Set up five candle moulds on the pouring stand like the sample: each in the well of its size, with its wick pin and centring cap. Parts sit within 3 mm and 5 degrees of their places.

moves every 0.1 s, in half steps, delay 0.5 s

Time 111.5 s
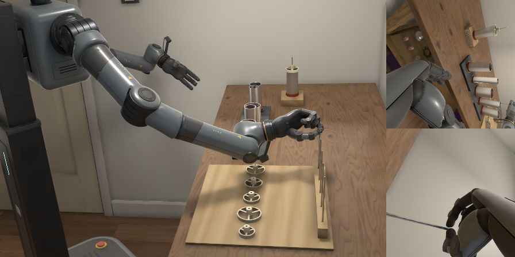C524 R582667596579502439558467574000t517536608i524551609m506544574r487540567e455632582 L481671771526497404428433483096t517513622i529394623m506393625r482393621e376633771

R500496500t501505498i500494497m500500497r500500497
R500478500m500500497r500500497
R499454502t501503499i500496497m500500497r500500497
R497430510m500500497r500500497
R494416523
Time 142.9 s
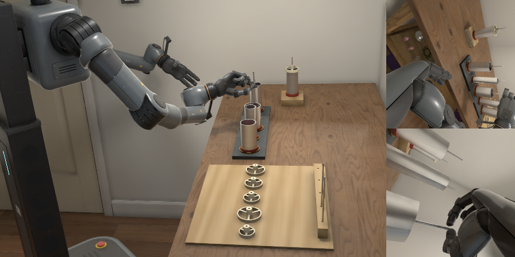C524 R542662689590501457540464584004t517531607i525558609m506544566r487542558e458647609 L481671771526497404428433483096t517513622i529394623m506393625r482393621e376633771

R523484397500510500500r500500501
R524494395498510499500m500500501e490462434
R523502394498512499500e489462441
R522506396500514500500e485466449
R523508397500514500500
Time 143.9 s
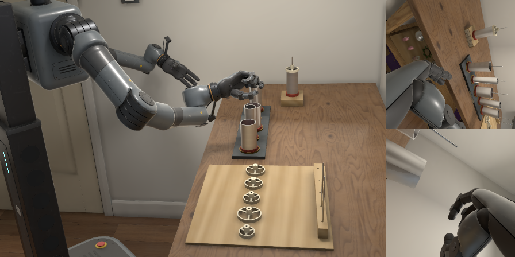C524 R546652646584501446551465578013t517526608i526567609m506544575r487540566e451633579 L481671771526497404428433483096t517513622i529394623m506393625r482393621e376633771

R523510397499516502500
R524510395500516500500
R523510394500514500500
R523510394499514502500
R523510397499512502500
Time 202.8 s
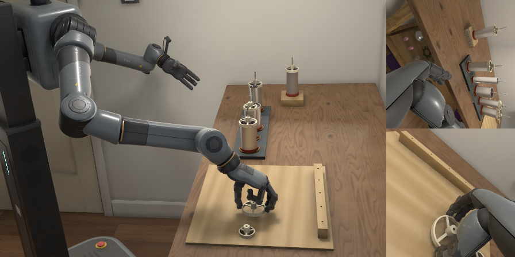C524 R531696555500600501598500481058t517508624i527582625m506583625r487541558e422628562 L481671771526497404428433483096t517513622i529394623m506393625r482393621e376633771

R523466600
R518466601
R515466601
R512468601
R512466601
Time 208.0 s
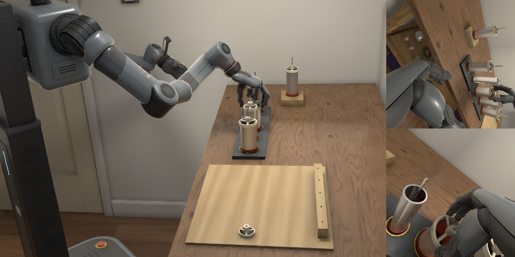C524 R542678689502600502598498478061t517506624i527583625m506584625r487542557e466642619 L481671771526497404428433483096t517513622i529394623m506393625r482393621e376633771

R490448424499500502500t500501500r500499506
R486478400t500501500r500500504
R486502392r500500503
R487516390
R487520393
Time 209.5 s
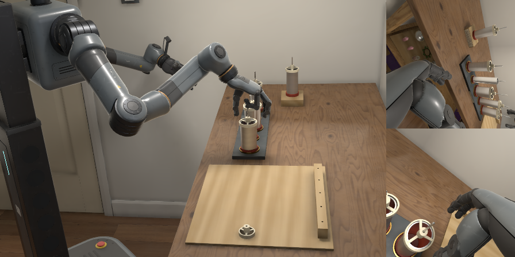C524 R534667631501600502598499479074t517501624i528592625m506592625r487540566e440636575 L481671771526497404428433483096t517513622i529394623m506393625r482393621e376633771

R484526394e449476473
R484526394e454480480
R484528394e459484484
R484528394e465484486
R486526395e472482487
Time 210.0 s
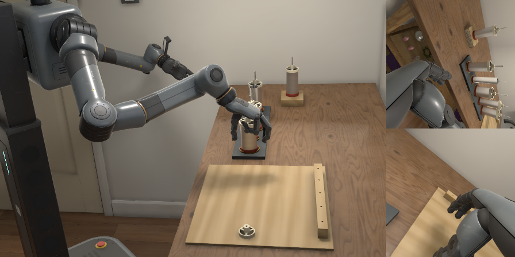C524 R530674602501600501598500480074t517501624i528592625m506592625r487540566e423633565 L481671771526497404428433483096t517513622i529394623m506393625r482393621e376633771

R484526394
R484526394
R486526395497500500500
R486524400
R486522408
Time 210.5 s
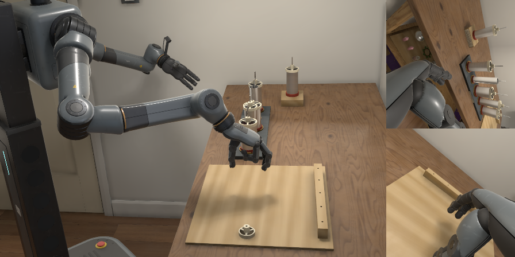C524 R526681573500600501598500480074t517501624i528592625m506592625r487540566e413627561 L481671771526497404428433483096t517513622i529394623m506393625r482393621e376633771

R487520419
R491516433
R494512448
R495508462
R497506479500500500500
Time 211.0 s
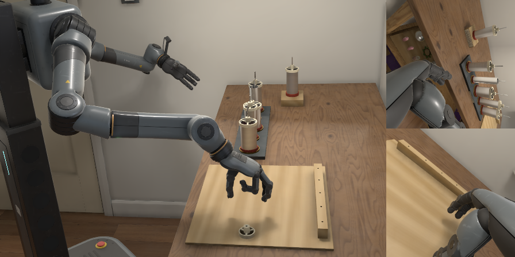C524 R523689545500600500598500481074t517501624i528592625m506592625r487540566e411623558 L481671771526497404428433483096t517513622i529394623m506393625r482393621e376633771

R498502493
hold
hold
R499516502t500502500i500499500m500497500
R500532503t500504500i500497500m500495500
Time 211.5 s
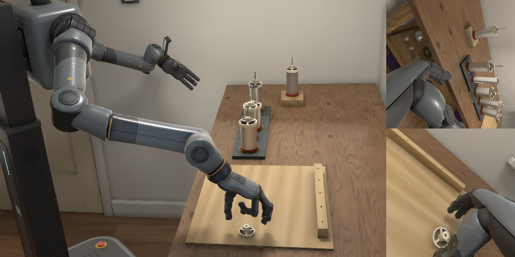C524 R521692530500600500598500480074t517501624i528592625m506592625r487540566e414621557 L481671771526497404428433483096t517513622i529394623m506393625r482393621e376633771

R502536501
R502532501t500504500i500497500m500495500
R500522500t500504500i500497500m500495500
R500512500i500496500m500495500
R500506500t500504500m500495500
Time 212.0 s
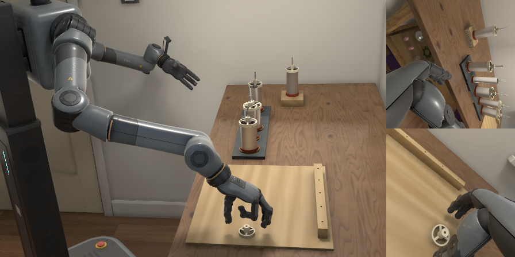C524 R521696530500600500598500480071t517503624i528591625m506590625r487540566e414623558 L481671771526497404428433483096t517513622i529394623m506393625r482393621e376633771

Ri500496500m500495500
Rt500504500i500496500m500495500
Rt500504500i500496500m500495500
Rt500504500i500496500m500495500
Rt500504500i500495500m500495500
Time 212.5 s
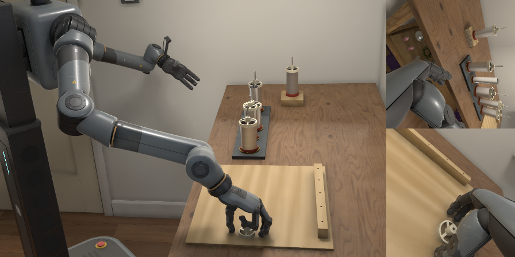C524 R521701530500600500598500480060t517508624i527586625m506583625r487540566e416625560 L481671771526497404428433483096t517513622i529394623m506393625r482393621e376633771

Rt500504500m500495500
Ri500495500m500495500
R500504500t500504500i500495500m500495500
Rt500505500i499494500m500495500
Rm500494500
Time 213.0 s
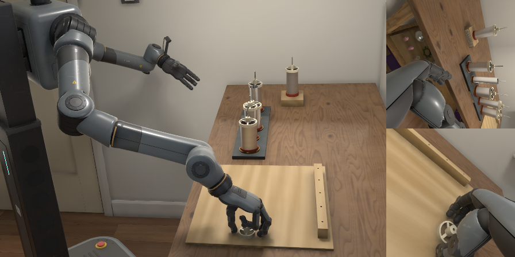C524 R521701530500600500598500480050t517513624i527581625m506577625r487540566e416625560 L481671771526497404428433483096t517513622i529394623m506393625r482393621e376633771

Rt500505500i499493500m500494500
Rt500501499i499493499m500500499
Ri499492499
Ri499492499
Ri499494500
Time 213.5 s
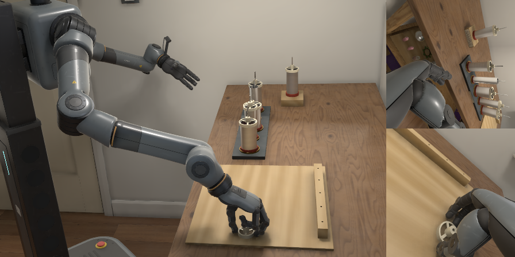C524 R521701530501600500598500480042t517515624i526577625m506570625r487540566e416625560 L481671771526497404428433483096t517513622i529394623m506393625r482393621e376633771

R499502502i499494499
R508490506i499493499
R521476515i500498499m500501500
R550468531t500507500i500498500m500499500
R570472547t501509500m500498500r500500497
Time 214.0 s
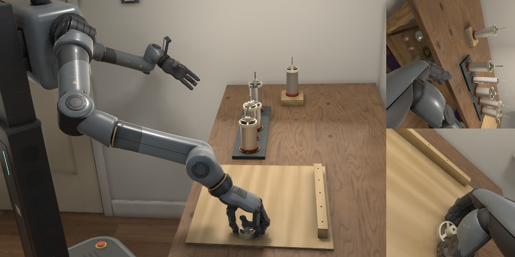C524 R521701530501600500598499480039t517515623i526570625m506571624r487540566e416625560 L481671771526497404428433483096t517513622i529394623m506393625r482393621e376633771

R575476563t501507500
R571476577i500495499r500500497
R557474588t500506499m500496499r500500497e535506514
R543472595t500508499i500494499r500500497
R531474601t500509499r500500497
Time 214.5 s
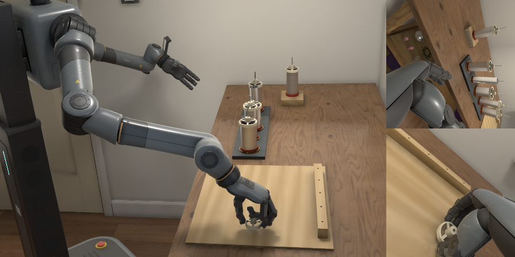C524 R531696536500600500598500480036t517517623i525569625m506571624r487540566e422625561 L481671771526497404428433483096t517513622i529394623m506393625r482393621e376633771

R522474604t501511499m500496499r500500497
R520474605t501512498i499494498m500495498
R517474605r500501498
R516472606
R516472606r500501499
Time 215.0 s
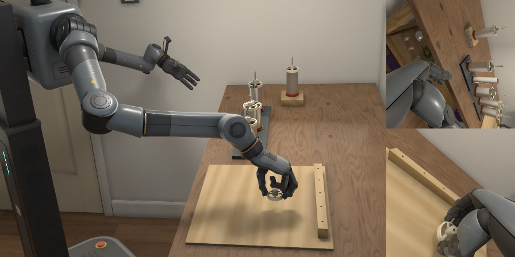C524 R545689561500600500598500480036t516517624i525568625m506570625r487540561e432628565 L481671771526497404428433483096t517513622i529394623m506393625r482393621e376633771

R514474605
R514474605r500501499
R516472606e543506530
R517472605e547504534
R515472604e549506541
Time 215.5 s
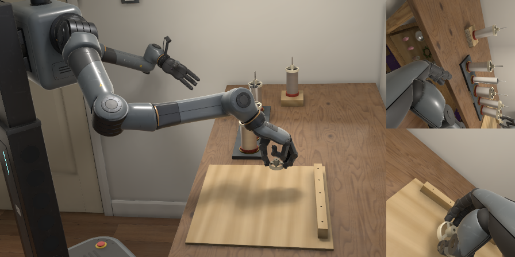C524 R549681589500600500598500480035t516517623i525568625m506570624r487541558e438632570 L481671771526497404428433483096t517513622i529394623m506393625r482393621e376633771

R514474605
R514474605
R514472605
R516472606
R516474606
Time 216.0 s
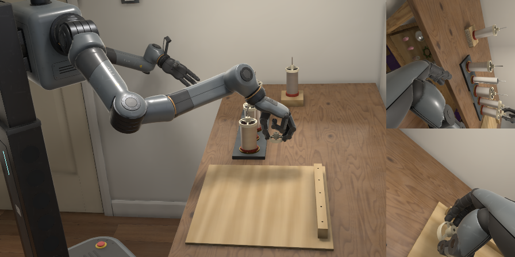C524 R553674618500600500598500480035t516517623i525568625m506570624r487542557e450634580 L481671771526497404428433483096t517513622i529394623m506393625r482393621e376633771

R514472605
R515472604
R512472604
R511474605
R507474607t502511499r500501500
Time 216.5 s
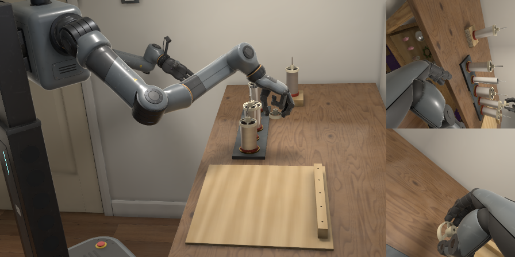C524 R557667647500600500598500480035t516517623i525568625m506570624r487542557e463636597 L481671771526497404428433483096t517513622i529394623m506393625r482393621e376633771

R500472607e527476577
R488472605
R477476600
R463480589
R453482575
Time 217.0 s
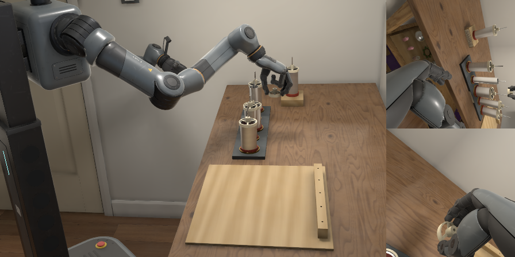C524 R561660676500600500598500480035t517517623i525568625m506570624r486542557e473633619 L481671771526497404428433483096t517513622i529394623m506393625r482393621e376633771

R452488561
R459496549
R471506535
R481510523
R491508511
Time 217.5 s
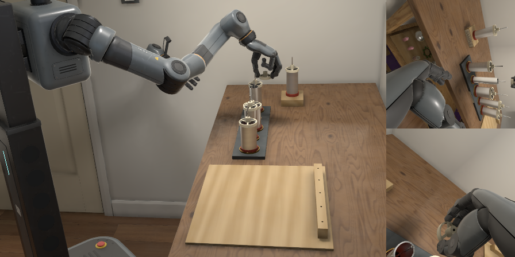C524 R553654701500600500598500480035t517517624i525568625m506570624r486543557e475629636 L481672771526497404428433483096t517513622i529394623m506393625r482393621e376633771

hold
hold
R498500499
R500500500
R507506498
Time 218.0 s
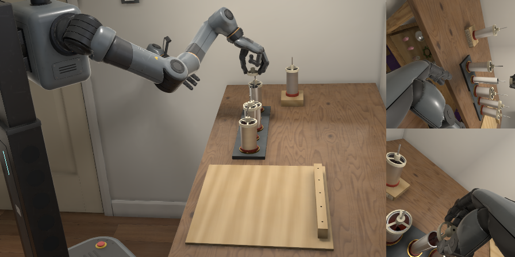C524 R546654710500600500598500480035t517517624i525568625m506569624r486543557e474630641 L481671771526497404428433483096t517513622i529394623m506393625r482393621e376633771

R511514496
R508520496
R501524498502500501500
R497530500
R497534500500498500500e498506493
R496532502
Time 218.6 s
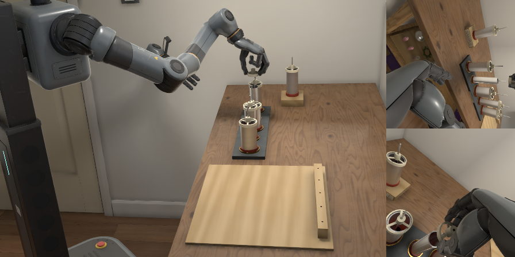C524 R547656710500600500598500480035t517517624i525568625m506569624r486543557e474631641 L481671771526497404428433483096t517513622i529394623m506393625r482393621e376633771

R496526502
R497522503
R500520500
R498514499t500512498m500496499
R498508499
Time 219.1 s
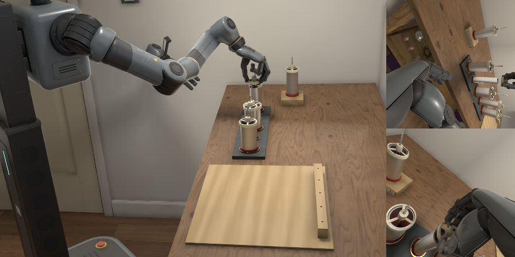C524 R547664710499600500598501481035t517517624i525568625m506569624r486543557e472632640 L481671771526497404428433483096t517513622i529394623m506393625r482393621e376633771

R500504500
hold
hold
R500502500t501509499i500496499m500497499
R500500500t500503500i500499500m500499500
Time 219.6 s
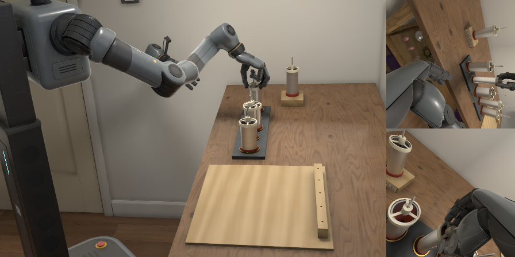C524 R547668710499600501598501481035t517517624i525568625m506570624r486543557e471634640 L481671771526497404428433483096t517513622i529394623m506393625r482393621e376633771

Rt500499500i500501500m500501500
R500496500t500499500i500501500m500501500
R500480500t500498500i500502500m500502500
R498462499t500498500i500502500m500502500
R494440498t500495500i501507500m500507500r500499501
R484428497t500491500i501514500m500512500r500499505
R461428491i501514500m500512500r500497507
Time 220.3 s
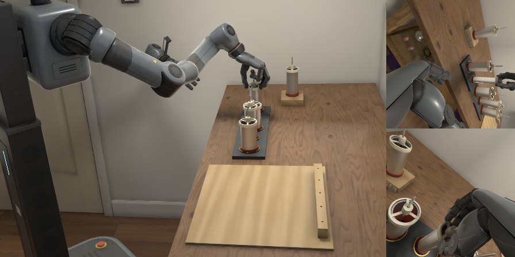C524 R547668710499600501598501481038t517516624i526569625m506571624r486543557e471634640 L481671771526497404428433483096t517513622i529394623m506393625r482393621e376633771

R436438486t500496500r500498507
R423450483r500499505e494514476
R416462482
R420470483
R429472488t500501500r500500501e498506483
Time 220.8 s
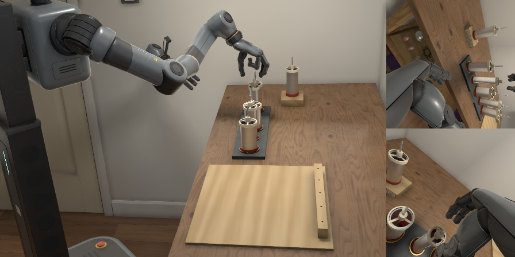C524 R542653709500600501598501481058t516508624i527583625m506583624r487541561e473632639 L481672771526497404428433483096t517513622i529394623m506393625r482393621e376633771

R445474494e541450448
R456482490e555424437
R472492487e532448459
Re510482488
R497500500
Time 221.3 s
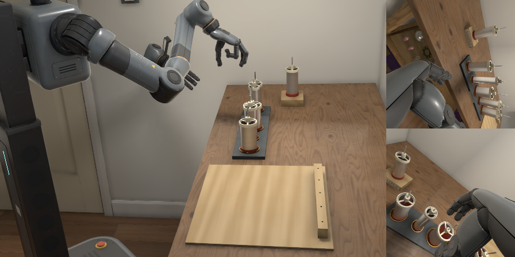C524 R522642705500600501598500482063t516507624i527586625m506586624r487540566e471636633 L481671771526497404428433483096t517513622i529394623m506393625r482393621e376633771

hold
hold
hold
hold
hold
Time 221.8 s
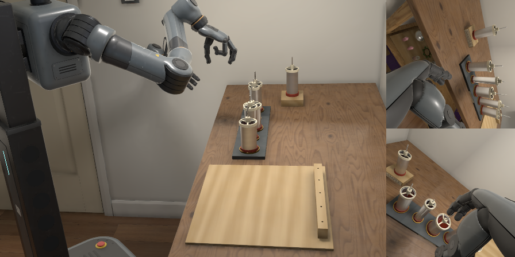C524 R515640703500600500598501481062t516507624i527586625m506586624r487540567e478626624 L481671771526497404428433483096t517513622i529394623m506393625r482393621e376633771

hold
hold
hold
hold
hold
hold
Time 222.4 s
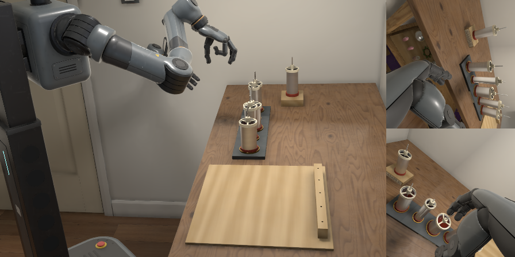C524 R515640703499600500598501481062t516507624i527586625m506586624r487540567e478626624 L481671771526497404428433483096t517513622i529394623m506393625r482393621e376633771

hold
hold
hold
hold
hold
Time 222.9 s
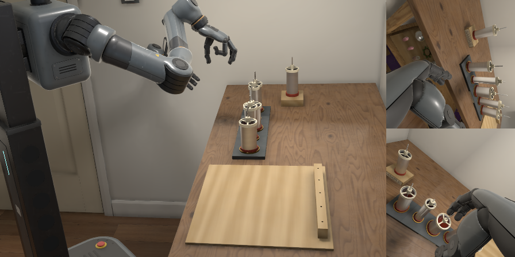C524 R515640703499600500598501481062t516507624i527586625m506586624r487540567e478626624 L481671771526497404428433483096t517513622i529394623m506393625r482393621e376633771

hold
hold
hold
hold
hold
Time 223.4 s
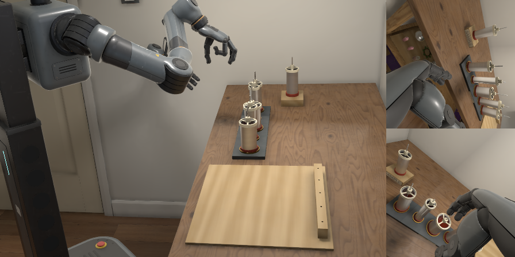C524 R515640703499600500598501481062t516507624i527586625m506586624r487540567e478626624 L481671771526497404428433483096t517513622i529394623m506393625r482393621e376633771

done
